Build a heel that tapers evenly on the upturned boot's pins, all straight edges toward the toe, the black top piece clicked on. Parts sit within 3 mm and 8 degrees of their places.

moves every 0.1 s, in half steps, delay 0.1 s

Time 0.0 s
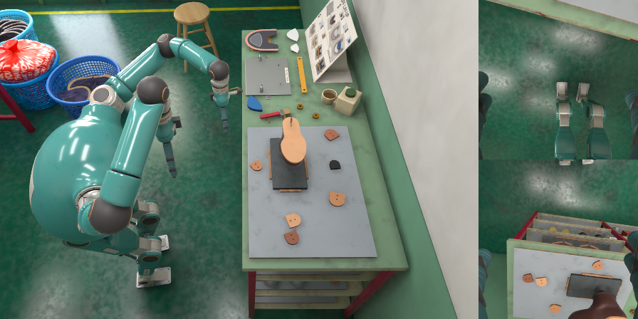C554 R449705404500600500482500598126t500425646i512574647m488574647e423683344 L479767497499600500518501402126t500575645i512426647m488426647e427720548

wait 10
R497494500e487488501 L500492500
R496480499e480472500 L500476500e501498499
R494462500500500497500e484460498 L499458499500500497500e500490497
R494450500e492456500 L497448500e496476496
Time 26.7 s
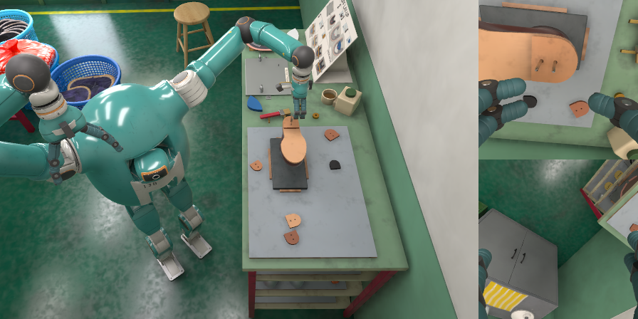C554 R409667369513598485578500563126t500425646i512574647m488574647e343653366 L551743481500600498496502600054t500535634i512464636m488464636e505699540

L592540536500478500500t500498500i500503499m500503499
L585556534501480499500t500494499i500505499m500505499
L580566533501480499500t500501499i500500498m500500498
L576572532501480499500t500501500i500501499m500500499
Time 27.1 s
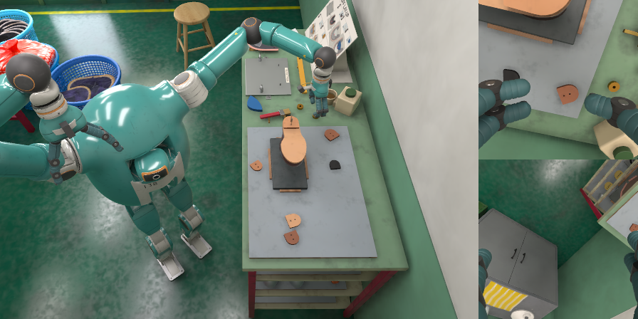C554 R410667369513598485578500563126t500425646i512574647m488574647e343653366 L573754490499600498478502598045t500531632i512469634m488469634e512696533

L571578529500480497500t500498499i500503498m500503498
L565582526500480497500t500502500i500498500m500498500
L561588524501480499500
L554592520500480500500i500497500m500497500
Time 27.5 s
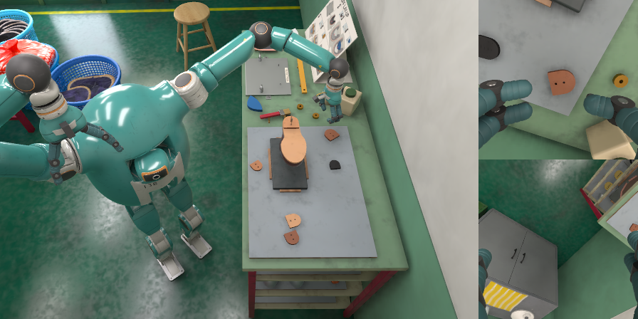C554 R410667369513598485578500563126t500425646i512574647m488574647e343653366 L586769495500600498465502594047t500532632i512469633m488469633e517695526

L547596519499480499500
L538600516500480497500
L525600511501480499500
L516584507500482500500
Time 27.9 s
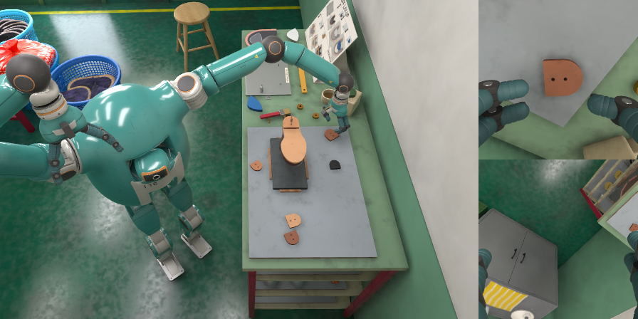C554 R410667369513598485578500563126t500425646i512574647m488574647e343653366 L595790499500600498451502587051t500534632i512467633m488466633e527700512

L507558504499488499500
L501530501
L500510500
hold
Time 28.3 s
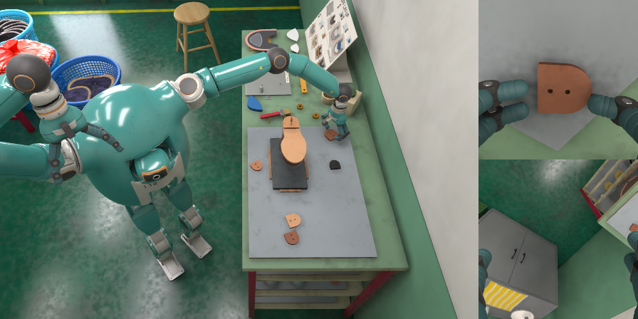C554 R410667369513598485578500563126t500425646i512574647m488574647e343653366 L597801500501600498445502583051t500534632i512467633m488466633e531707506

hold
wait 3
L499504504
L497506508
L497506508
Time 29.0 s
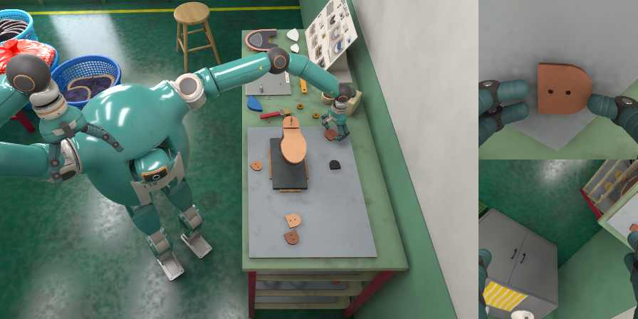C554 R410667369513598485578500563126t500425646i512574647m488574647e343653366 L597801500501600498445502583051t500534632i512467633m488466633e531708506

L497506506
L499512504
L499516501
L500512500
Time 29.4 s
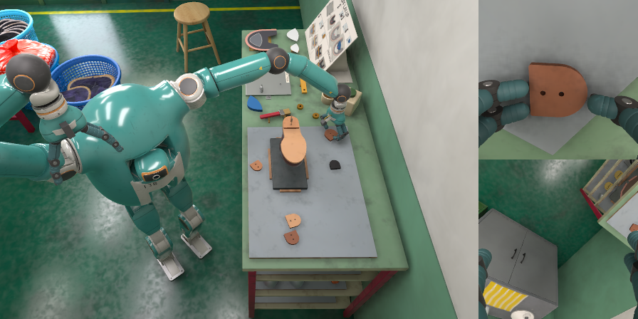C554 R410667369513598485578500563126t500425646i512574647m488574647e343653366 L596803501501600498445502583051t500534632i512467633m488466633e531709507

L500504500t500495498i500504498m500504498
L500502500t500499499i500500499m500505498
L500504500t500500499m500500499
Lt500497499i500502500m500501500
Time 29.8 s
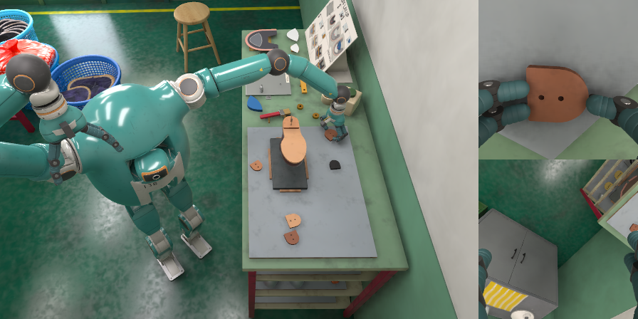C554 R410667369513598485578500563126t500425646i512574647m488574647e343653366 L596804501501600498445502583048t500533631i512468632m488468632e531709506

L499502501
Lm500502500
Lt500497499
hold
Li500503499
hold
L500502500
L500500500
Lt500496499m500503500
L500498500
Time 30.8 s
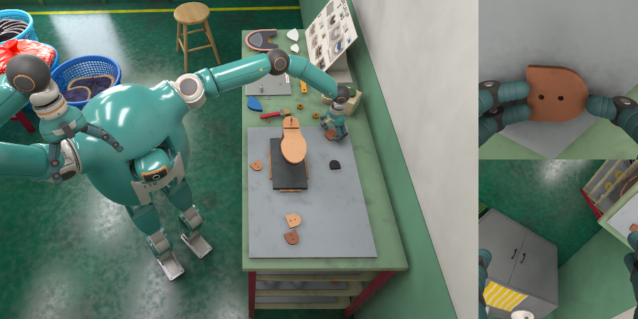C554 R410667369513598485578500563126t500425646i512574647m488574647e343653366 L596804501501600498445502583048t500532630i512468631m488468631e531709506

Lt500495498i500504499m500504499
L500496500
L500490500t500494498i500505499m500506498
L500480500
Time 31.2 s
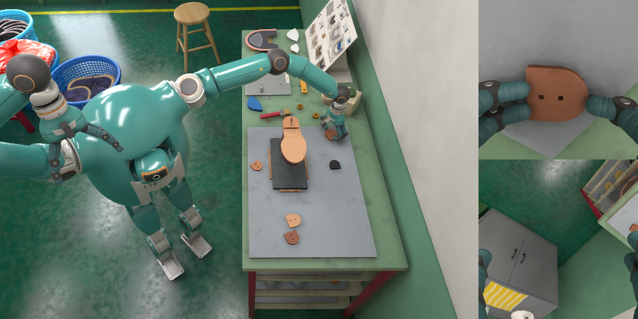C554 R410667369513598485578500563126t500425646i512574647m488574647e343653366 L596803501501600498445502583047t500532630i512468632m488468632e531709507

L499460499500504500500
L494438497500508500500t500493497i500506498m500507497
L487416496500514500500
L480400491501518501500t500491497i500507498m500508497
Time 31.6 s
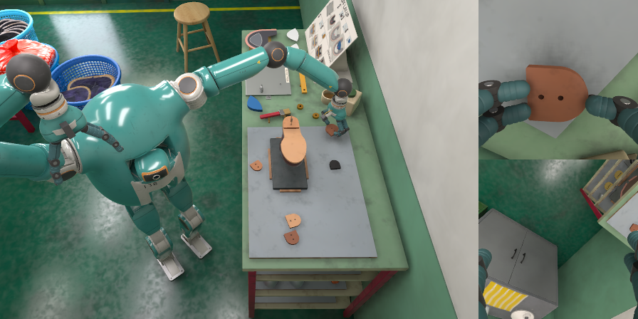C554 R410667369512598485578500563126t500425646i512574647m488574647e343653366 L595793501501600498449502586047t500532630i512468632m488468632e529704510

L472396489501520501500
L466398486500520500500
L459402481500520500500t500489496i500508498m500509497
L452408477500520500500
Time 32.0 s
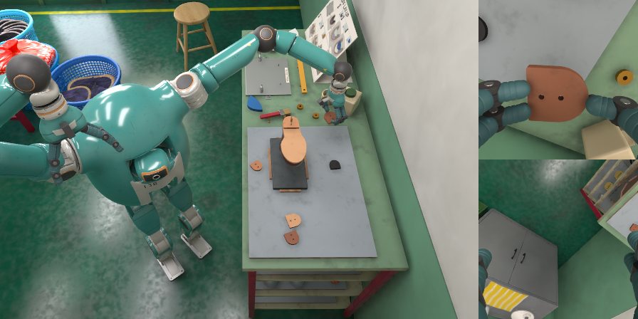C554 R410667369512598485578500563126t500425646i512574647m488574647e343653366 L588771498501600498462502593047t500533630i512468631m488468632e521695521

L445412476501520501500t500488496i500509498m500510497
L438416474500520503500
L431426470499520501500
L424434466499520501500
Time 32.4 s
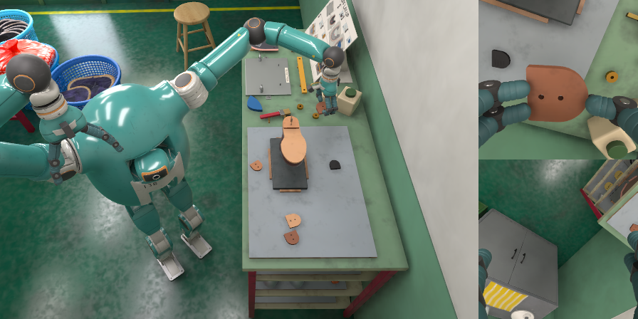C554 R410667369512598485578500563126t500425646i512574647m488574647e343653366 L576752492501600498477502597047t500532631i512468632m488468632e513694531

L417446461500520503500e479512527
L411462458500520503500
L410488460500520503500
L413510463500518503500
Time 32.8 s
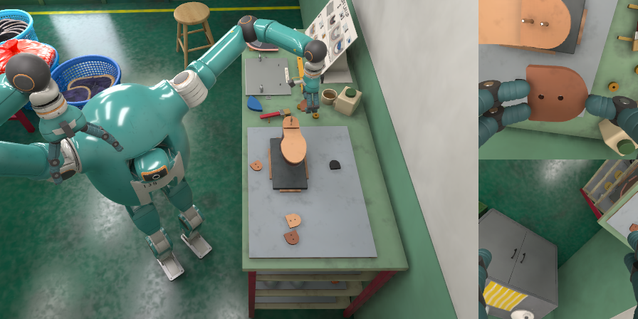C554 R410667369513598485578500563126t500425646i512574647m488574647e343653366 L557741484501600498493502600047t500532631i512468632m488468632e507696538

L437518470499514501500
L463518483499508501500
L484512493
hold
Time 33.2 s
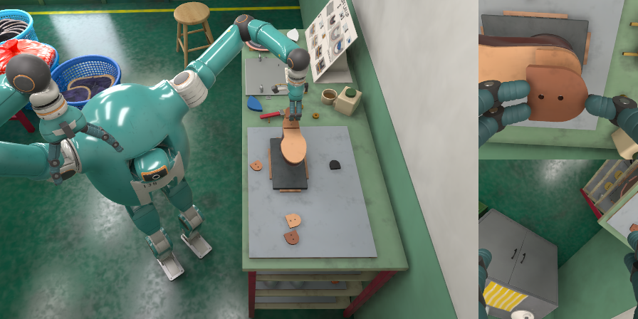C554 R410667369512598485578500563126t500425646i512574647m488574647e343653366 L545745479501600498501502600047t500532631i512468632m488468632e504697541

hold
hold
L501502499
L500506497
L500508497
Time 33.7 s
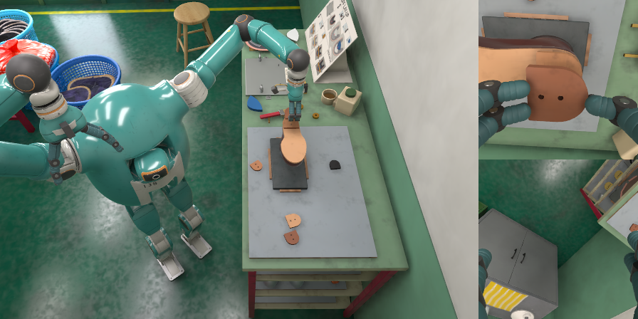C554 R410667369513598485578500563126t500425646i512574647m488574647e343653366 L545745479500600498501502600047t500532631i512468632m488468632e504697541

L501510499
L500510500
L500510500
L500510500
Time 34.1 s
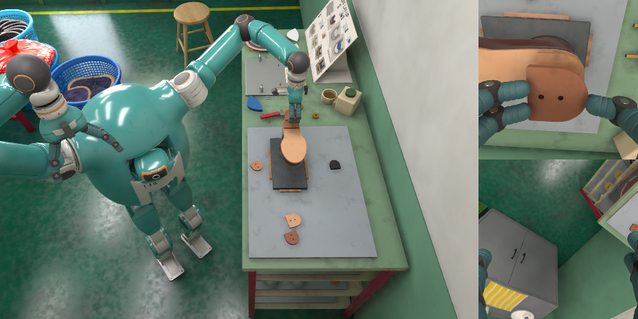C554 R410667369513598485578500563126t500425646i512574647m488574647e343653366 L545747478500600498501502600047t500532631i512468632m488468632e504697541

L500510500
L500510500
L500510500
L500510500
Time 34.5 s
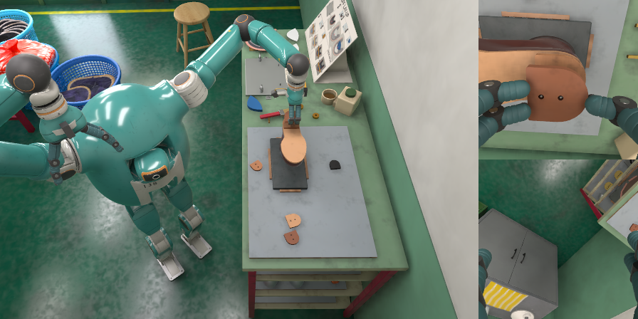C554 R410667369513598485578500563126t500425646i512574647m488574647e343653366 L545749478500600498501502600047t500532631i512468632m488468632e504697541

L500510500i500510497m500511496
L500510500
L500510500
L500510500500502500500
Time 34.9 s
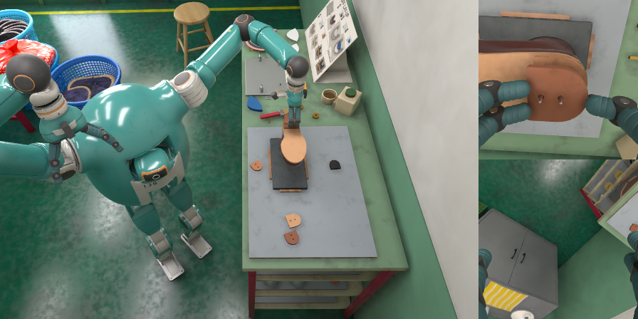C554 R410667369513598485578500563126t500425646i512574647m488574647e343653366 L545752478500600498501502600047t500532631i512468632m488468632e504697541

L500510500e501508501
L500510500
L500510500
L500510500
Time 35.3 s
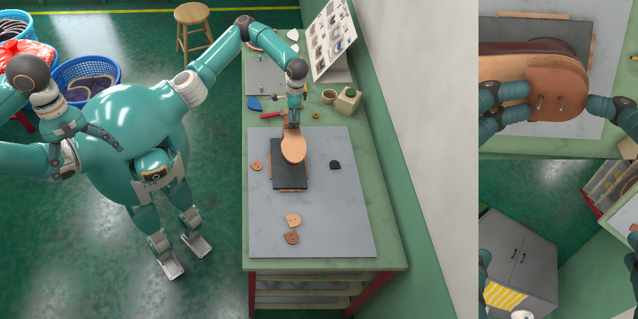C554 R410667369513598485578500563126t500425646i512574647m488574647e343653366 L545754478500600498502502600047t500532631i512468632m488468632e504698541

L500510500
L500508500
hold
hold
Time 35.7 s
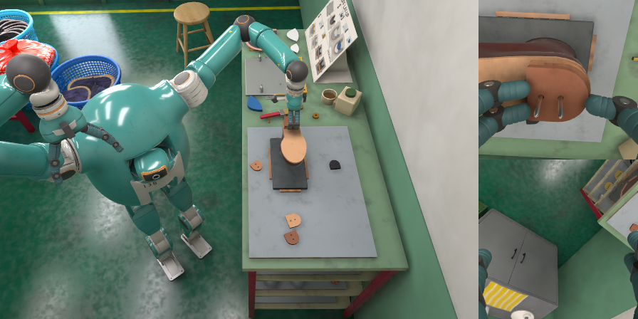C554 R410667369513598485578500563126t500425646i512574647m488574647e343653366 L545756478500600498502502600047t500532631i512468632m488468632e504698541

hold
Lt500494498i500505499m500506498
Lt500499500i500501500m500501500
L500490500t500501502i500498502m500498502
L500470500
L500448489500502500500t500501501i500498502m500498502
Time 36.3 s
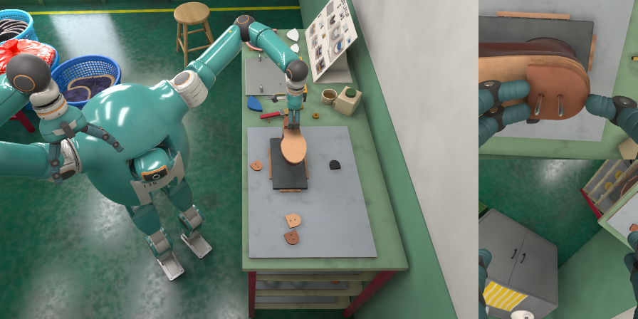C554 R410667369513598485578500563126t500425646i512574647m488574647e343653366 L545753478500600498502502600049t500533632i512467633m488467633e504698541

L500432466500508500500t500501500
L500432438501516501500t500500498i500500499m500500499
L501448412501524501500t500497498i500503499m500503499
L501466398500530500500t500500499i500501500m500501500
